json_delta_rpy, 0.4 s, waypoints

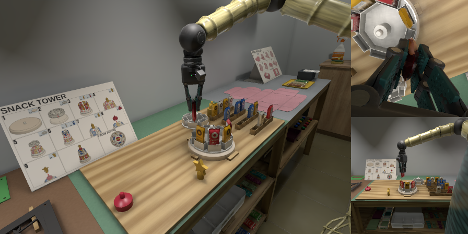R 779 -182 987, -1 1 -100, 99 13 -1, 15. Base. Camera 734 480 1246, 16 -89 -42, -99 -15 -5

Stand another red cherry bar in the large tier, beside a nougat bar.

{"arm": {"position": {"x": -0.4, "y": -1.9, "z": -39.5}, "rotation": {"roll": 0.0, "pitch": 0.0, "yaw": 0.1}, "grip": 0.07}, "base": {"forward": 0.1, "left": 0.0, "turn_left": 0.0}}
